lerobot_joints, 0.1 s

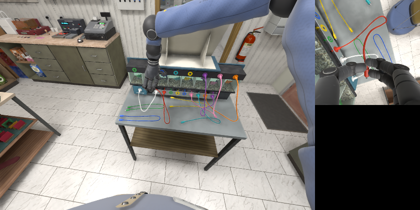R joints 112 10 -111 98 -66 18 24, 734 121 214, 2 7 -100, -91 42 1, 0, tips 0 -14 160, 15 4 160, -15 13 161. Torso joints 742. Base. Camera 137 7 708, 68 9 -73, 13 -99 0
{"j1.pos": 111.9, "j2.pos": 9.8, "j3.pos": -110.9, "j4.pos": 98.2, "j5.pos": -66.2, "j6.pos": 17.8, "j7.pos": 24.0, "grip.pos": 0, "thumb_x.pos": 0.0, "thumb_y.pos": -14.1, "thumb_z.pos": 160.0, "index_x.pos": 15.2, "index_y.pos": 3.5, "index_z.pos": 159.8, "middle_x.pos": -15.2, "middle_y.pos": 12.7, "middle_z.pos": 160.6, "t1.pos": 742.1, "forward.pos": 0.0, "left.pos": 0.0, "turn_left.pos": 0.0}

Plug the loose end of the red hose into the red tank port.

{"j1.pos": 111.7, "j2.pos": 8.4, "j3.pos": -108.5, "j4.pos": 94.9, "j5.pos": -69.3, "j6.pos": 17.6, "j7.pos": 37.3, "grip.pos": 0, "thumb_x.pos": 0.0, "thumb_y.pos": 5.9, "thumb_z.pos": 146.0, "index_x.pos": 15.2, "index_y.pos": -10.2, "index_z.pos": 150.9, "middle_x.pos": -15.2, "middle_y.pos": -3.2, "middle_z.pos": 151.4, "t1.pos": 741.9, "forward.pos": 0.0, "left.pos": -0.1, "turn_left.pos": 0.0}
